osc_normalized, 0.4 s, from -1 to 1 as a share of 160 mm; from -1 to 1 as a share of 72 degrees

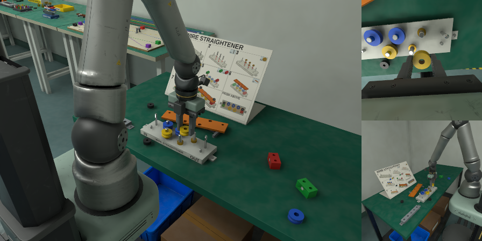R 375 26 94, 0 0 -100, 2 -100 0, 37. Base. Camera -244 -451 627, 66 53 -54, 63 -77 1

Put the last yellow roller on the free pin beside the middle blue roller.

[0.022, 0.140, -0.078, 0.000, 0.000, 0.000, 1.00, 0.000, 0.000, 0.000]
